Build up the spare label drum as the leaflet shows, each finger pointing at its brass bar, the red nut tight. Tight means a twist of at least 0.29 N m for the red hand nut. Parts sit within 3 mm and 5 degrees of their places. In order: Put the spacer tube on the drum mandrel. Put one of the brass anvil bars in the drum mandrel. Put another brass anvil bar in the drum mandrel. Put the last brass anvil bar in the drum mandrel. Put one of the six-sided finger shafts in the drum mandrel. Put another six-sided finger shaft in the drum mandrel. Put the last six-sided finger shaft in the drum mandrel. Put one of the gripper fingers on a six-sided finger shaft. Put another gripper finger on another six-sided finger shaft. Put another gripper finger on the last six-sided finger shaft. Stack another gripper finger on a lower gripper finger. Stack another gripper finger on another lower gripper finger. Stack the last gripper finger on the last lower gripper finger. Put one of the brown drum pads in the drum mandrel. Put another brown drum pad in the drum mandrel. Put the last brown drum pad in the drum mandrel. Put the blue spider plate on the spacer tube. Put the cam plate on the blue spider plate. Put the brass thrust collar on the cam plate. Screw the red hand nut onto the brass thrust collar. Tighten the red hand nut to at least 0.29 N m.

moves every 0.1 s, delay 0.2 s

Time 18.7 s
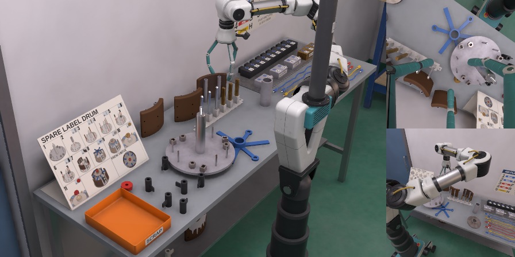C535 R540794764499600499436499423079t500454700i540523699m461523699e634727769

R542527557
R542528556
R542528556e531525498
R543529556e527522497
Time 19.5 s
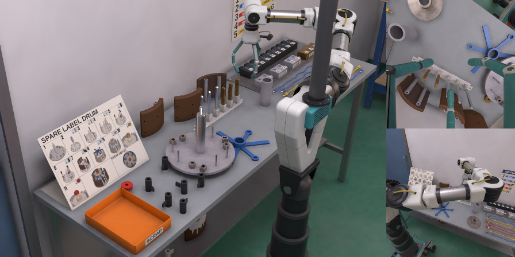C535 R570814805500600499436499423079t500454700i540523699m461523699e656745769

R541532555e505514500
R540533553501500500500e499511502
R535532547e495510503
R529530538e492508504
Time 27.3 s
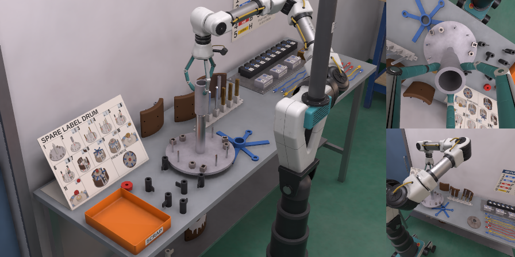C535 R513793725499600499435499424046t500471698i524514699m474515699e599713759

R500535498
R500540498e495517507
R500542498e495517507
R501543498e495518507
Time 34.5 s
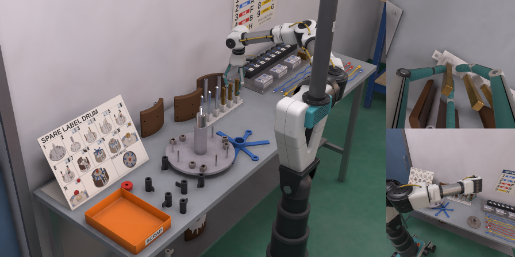C535 R558859837499600500437499422023t500481699i515508699m484509699e622756775

Ri496498500m504498500
Ri496498500m504498500
Ri496498500m504498500
Ri496498500m504498500
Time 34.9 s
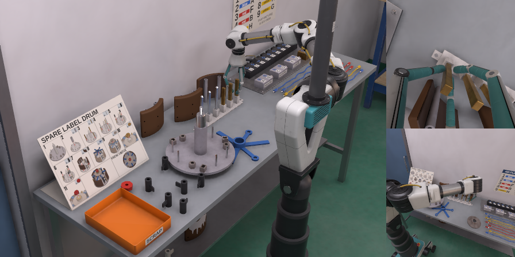C535 R558859837499600500437499422017t500481699i511506699m489506699e622756775

Ri496498500m504498500
Ri496497500m504498500
Ri496497500m504498500
Ri499499500m501499500
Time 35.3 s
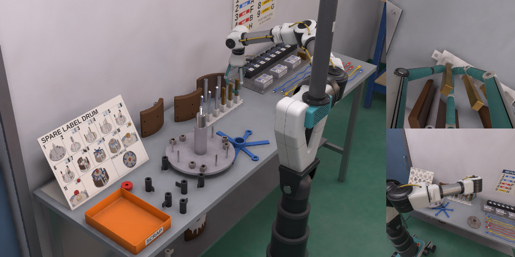C535 R558859837499600500437499422010t500481699i506504700m494504700e622756775

Rt500508498i491495496m509495496
Rt500515495i482490491m517490491
Rt500520493i476486487m523486488
hold
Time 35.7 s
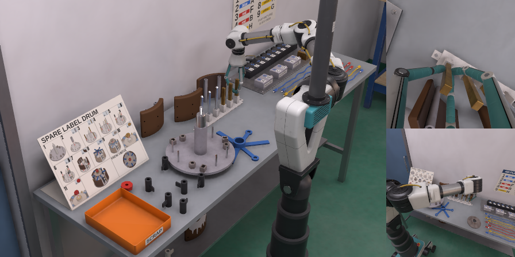C535 R558859837499600500437499422007t500482699i505503700m495503699e622756775

R500498498
hold
R500496498m522487488
R500489498
R500479498
R500464498
R501450498e505483499
R501437498e504478499
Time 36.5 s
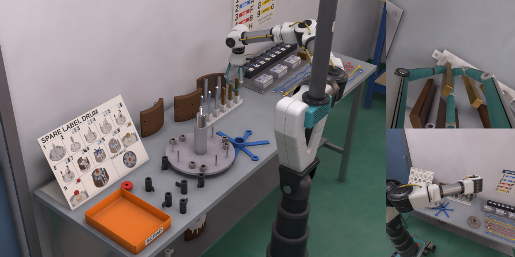C535 R557855837499600500437499422004t500483699i504503699m496503699e623754775

R500430495e505474497
R496432486500501500500e507474496
R492440474500502500500
R485452458500503501500
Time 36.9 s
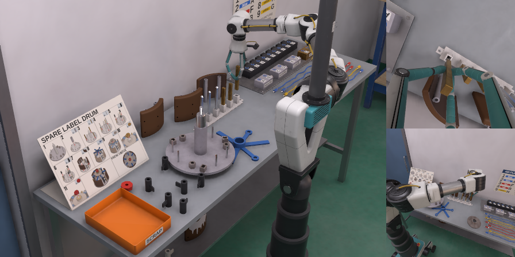C535 R557838837499600500437499422004t500483699i504503699m496503699e626748775

R479464445499504502500
R474476436499505502500e513488496
R471485432499505502500e507490497
R467492431500505502500e500492498
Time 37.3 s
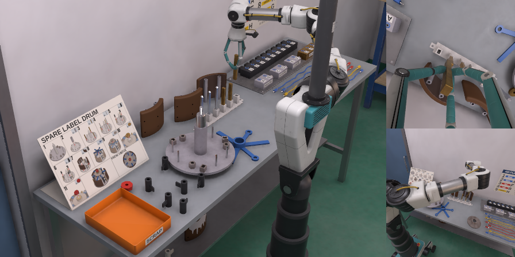C535 R552819823497600500434498425004t500483699i504503699m496503699e633740773

R465497432500505503500e495494499
R462501433499506503500e487496500
R461504435499506503500e482495500
R459507436499506503500e475496500
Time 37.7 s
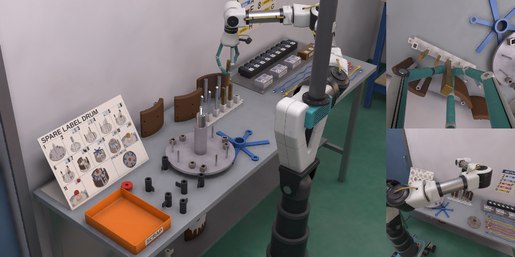C535 R540817799495600501429497429004t500483699i504503699m496503699e631736772

R457510438499505503500e470495499
R456512440500505503500e463496498
R454513442500505503500e459498497
R452515444500505503500e455499495
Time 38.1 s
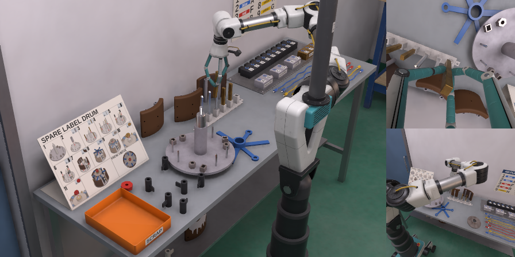C535 R527820780492600501425494434004t500483699i504503699m496503699e624735772

R450516445500505504500e452501493
R449518447500505504500e449504491
R448519450500505504500e447506488
R448521453500505503500e447510486
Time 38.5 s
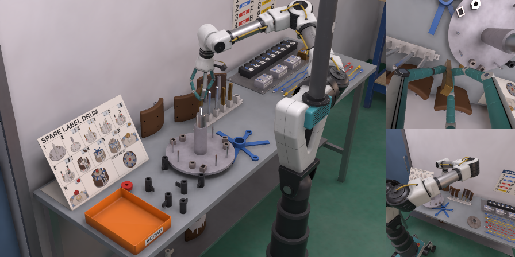C535 R511825761489599502422492439004t500483699i504503699m496503699e608733770

R450523457500505503500e447511483
R458523464500504503500
R468522473500503502500
R482519484
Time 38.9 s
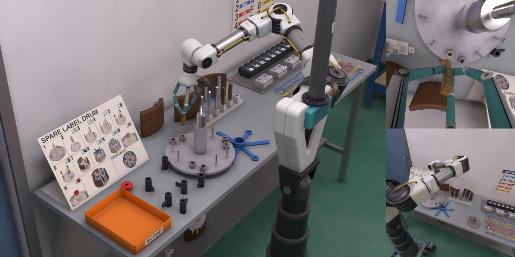C535 R492833745486599502418490443004t500483699i504503699m496503699e588736765

R492515492
R498509498
hold
R501500499501500501500
